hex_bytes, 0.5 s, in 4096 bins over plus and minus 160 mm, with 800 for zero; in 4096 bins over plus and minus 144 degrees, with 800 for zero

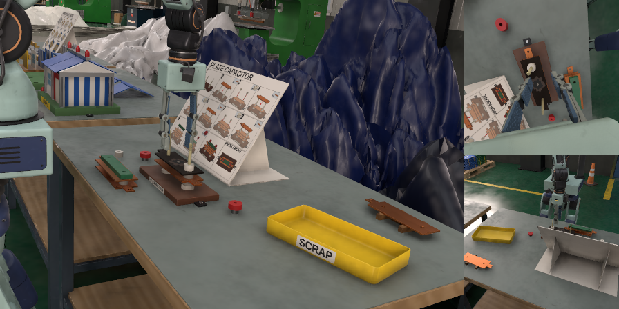R -99 326 1168, 0 100 1, -87 0 -50, 48. Base. Camera 457, 3 29 96, 100 -9 0

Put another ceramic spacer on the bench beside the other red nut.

91B714A18800800800A72800800800
